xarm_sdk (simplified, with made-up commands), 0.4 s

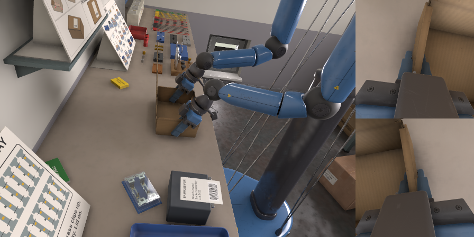R 466 -162 25, 48 1 -87, 2 -100 0, 14. L 461 68 24, 48 0 -88, 2 -100 0, 14. Base. Camera 575 788 623, -13 -79 -59, -99 4 15
right.set_servo_cartesian([466.0, -162.0, 24.7, -180.0, -29.0, 1.0])
right.set_gripper_position(126)
left.set_servo_cartesian([460.8, 68.3, 23.6, 179.7, -28.5, 1.1])
left.set_gripper_position(126)
base.move(0.0, 0.0, 0.0)

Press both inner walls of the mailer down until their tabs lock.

right.set_servo_cartesian([468.3, -162.4, 20.6, -179.8, -30.1, 1.4])
right.set_gripper_position(270)
left.set_servo_cartesian([462.9, 70.0, 21.4, 180.0, -30.0, 0.9])
left.set_gripper_position(487)
base.move(0.0, 0.1, 0.0)
